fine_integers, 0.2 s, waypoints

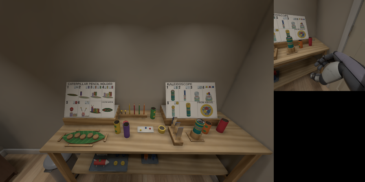R 505 -176 215, 0 67 -74, 100 0 0, 18, tips 13 24 105, 20 55 105, 5 55 105, -9 34 55. Base. Head 54 25. Camera 104 72 601, 53 73 -43, 81 -59 0
50548,-17628,21465,-17887,-17950,-6914,1846,1277,2381,10469,1966,5491,10530,515,5484,10503,-880,3390,5547,0,0,0,9380,4419

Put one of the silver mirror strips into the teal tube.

50558,-17624,21457,-17888,-17947,-6907,1818,1268,2383,10471,1964,5444,10540,514,5363,10496,-859,3391,5578,5827,-3945,2391,9380,4419
